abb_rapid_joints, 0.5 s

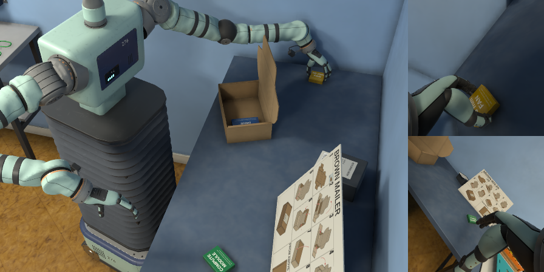R joints -36 84 25 130 86 -36 13, 360 -371 152, 16 7 -98, 89 42 18, 81, tips 13 -10 103, 18 89 104, 3 90 105. L joints 37 46 23 38 64 -68 -18, 537 623 16, 0 0 -100, -99 -12 0, 51, tips 14 -10 105, 18 -75 107, 3 -73 105. Torso joints 260. Base. Camera 989 -853 1173, -40 59 -70, 85 53 -4
T_ROB_R: MoveAbsJ [-36.3,84.2,25.1,129.6,86.1,-36.1,13.1], vmax, fine, tool0;
T_ROB_R: g_MoveTo 80.6;
T_ROB_R: Set_thumb [12.6,-10.4,103.3];
T_ROB_R: Set_index [17.6,89.1,104.2];
T_ROB_R: Set_middle [3.1,89.9,105.1];
T_ROB_L: MoveAbsJ [37.1,46.3,22.7,38.2,64.2,-67.6,-17.8], vmax, fine, tool0;
T_ROB_L: g_MoveTo 51.1;
T_ROB_L: Set_thumb [13.6,-10.4,104.7];
T_ROB_L: Set_index [17.7,-74.9,107.1];
T_ROB_L: Set_middle [3.2,-73.4,105.5];
Set_torso [259.9];
Set_base [0.0,0.0,0.0];

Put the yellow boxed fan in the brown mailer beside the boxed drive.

T_ROB_R: MoveAbsJ [-36.5,84.0,25.2,129.7,86.2,-36.1,13.0], vmax, fine, tool0;
T_ROB_R: Set_thumb [12.5,-10.6,103.3];
T_ROB_R: Set_index [17.6,89.2,104.6];
T_ROB_R: Set_middle [3.1,90.1,105.1];
T_ROB_L: MoveAbsJ [32.7,47.4,24.0,51.4,66.5,-77.4,-7.2], vmax, fine, tool0;
T_ROB_L: g_MoveTo 36.4;
T_ROB_L: Set_thumb [12.6,-21.5,103.7];
T_ROB_L: Set_index [17.7,-72.7,107.3];
T_ROB_L: Set_middle [3.5,-64.0,104.4];
Set_base [0.0,0.2,0.0];
